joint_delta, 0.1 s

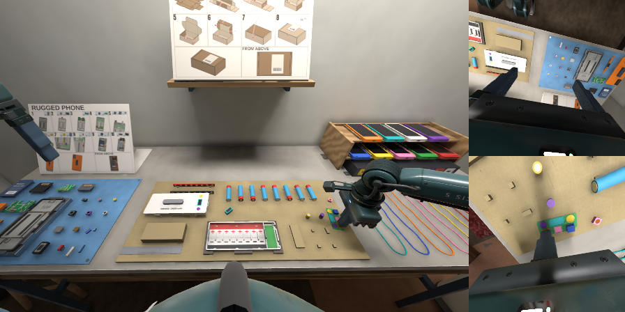R joints 100 73 -119 117 -97 71 -37, 373 -340 30, 0 -1 -100, 99 -16 1, 0. L joints 145 77 -114 106 111 -115 32, 344 403 321, 0 0 -100, 0 100 0, 110. Torso joints 404. Base. Head 0 38. Camera 114 1 495, 79 0 -61, 0 -100 0

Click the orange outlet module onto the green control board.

R481489493484493478499500 L497494499496501503500500 T499 B500500500 E501500
